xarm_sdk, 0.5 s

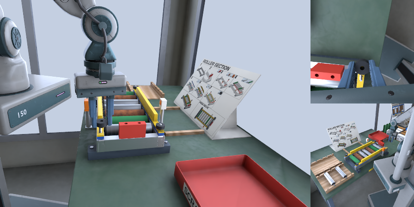R 436 -122 148, 1 1 -100, -84 -55 -1, 27. Base. Camera 600 -544 367, -7 94 -34, 99 11 9
arm.set_servo_cartesian([436.2, -121.9, 147.8, -179.3, 0.1, -56.8])
arm.set_gripper_position(209)
base.move(0.0, 0.0, 0.0)

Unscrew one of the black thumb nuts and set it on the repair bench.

arm.set_servo_cartesian([451.0, -156.5, 86.7, -179.8, 0.7, -114.8])
arm.set_gripper_position(164)
